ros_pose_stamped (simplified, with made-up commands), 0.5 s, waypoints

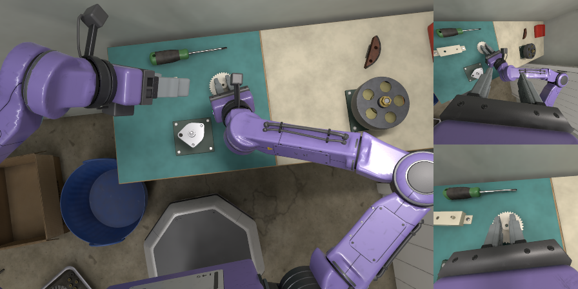R 553 -183 31, 73 7 -68, 10 -100 0, 19. L 487 -73 345, 6 -63 -77, -43 -71 55, 56. Camera 320 -127 930, 9 -1 -100, -19 -98 -1
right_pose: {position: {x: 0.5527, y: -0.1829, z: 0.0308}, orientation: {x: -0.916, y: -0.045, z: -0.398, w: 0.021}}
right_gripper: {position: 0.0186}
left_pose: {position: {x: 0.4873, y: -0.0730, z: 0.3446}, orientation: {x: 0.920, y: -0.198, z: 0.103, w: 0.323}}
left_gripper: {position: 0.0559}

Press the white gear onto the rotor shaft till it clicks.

right_pose: {position: {x: 0.4816, y: -0.1210, z: 0.1209}, orientation: {x: -0.912, y: 0.097, z: -0.397, w: -0.040}}
right_gripper: {position: 0.0000}
left_pose: {position: {x: 0.4871, y: -0.0731, z: 0.3447}, orientation: {x: 0.920, y: -0.198, z: 0.104, w: 0.323}}
